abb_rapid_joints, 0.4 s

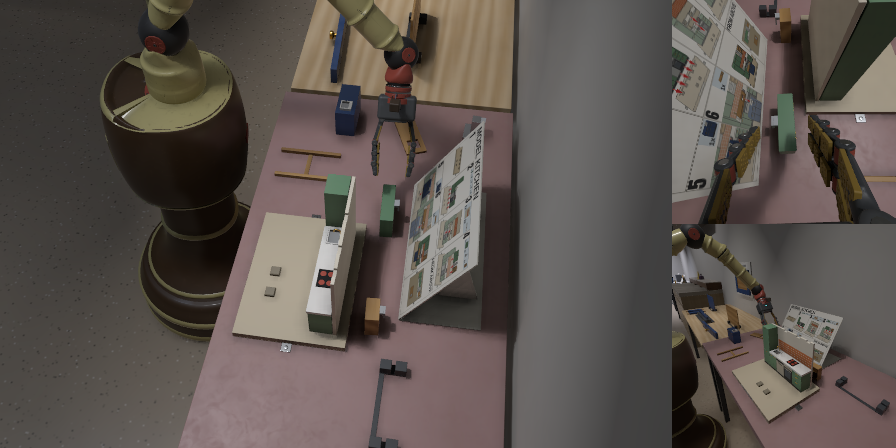R joints 14 22 35 80 -49 51 -62, 603 -307 148, -8 -58 -81, -99 14 0, 67. Torso joints 219. Base. Camera 474 -1525 1511, -1 61 -79, 100 -2 -2
MoveAbsJ [13.9,21.8,34.7,79.8,-48.8,51.0,-61.6], vmax, fine, tool0;
g_MoveTo 67.1;
Set_torso [218.9];
Set_base [0.0,0.0,0.0];

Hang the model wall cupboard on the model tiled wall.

MoveAbsJ [15.3,24.8,36.0,78.4,-50.8,48.0,-60.1], vmax, fine, tool0;
